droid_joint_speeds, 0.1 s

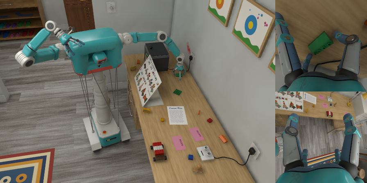R joints 87 74 -13 126 -68 91 -38, 314 -181 609, 51 55 -67, 62 -77 -16, 126, tips 0 -73 123, 72 0 123, 0 72 123, -72 0 123. L joints 20 91 -87 58 -43 36 -164, 160 792 19, -4 10 -99, -41 -91 -8, 81, tips 0 47 123, 95 0 110, 0 -47 123, -93 0 111. Torso joints 486. Base. Camera 1690 -312 1412, -69 29 -67, 38 92 1

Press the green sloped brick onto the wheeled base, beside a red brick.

[0.00, 0.00, 0.00, 0.00, 0.00, 0.00, 0.00, 0.00, 0.000, 0.000, 0.000, 0.000, 0.000, 0.000, 0.000, 0.000, 0.000, 0.000, 0.000, 0.000, 0.00, 0.00, 0.00, 0.00, 0.00, 0.00, 0.00, 0.39, 0.000, -0.045, -0.001, 0.000, 0.000, 0.000, 0.000, 0.042, 0.002, 0.000, 0.000, 0.000, 0.000, 0.000, 0.000, 0.00]
